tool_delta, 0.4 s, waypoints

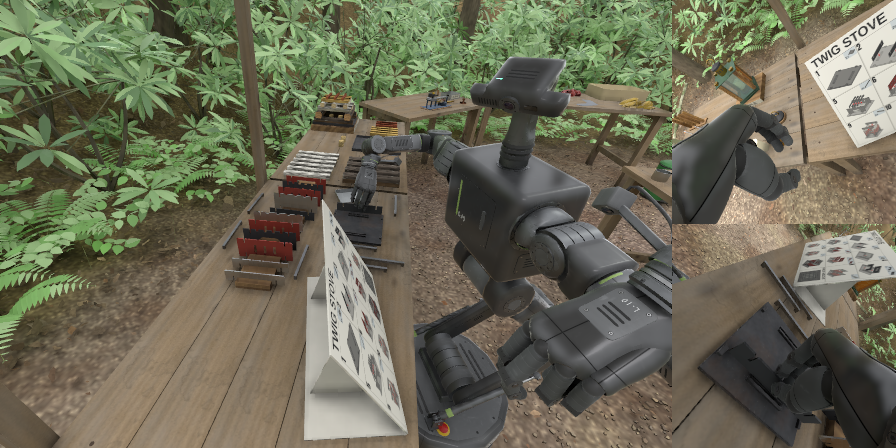R 121 584 984, -22 98 -4, -3 -5 -100, 0, tips 16 39 124, 22 51 126, 4 50 125, -13 49 121, -28 49 109. L 228 321 183, 0 100 0, 98 0 18, 30, tips 15 -24 124, 24 -70 125, 6 -70 125, -10 -40 66, -22 -39 60. Base. Camera 644, 2 56 83, 100 -4 0

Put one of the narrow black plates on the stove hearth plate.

R501500502499499501500t504534482i496477488m501492496r501496498l500500500 L500499499500500500501t500500500i500500500m501500500r500500500l501500500 B500500500
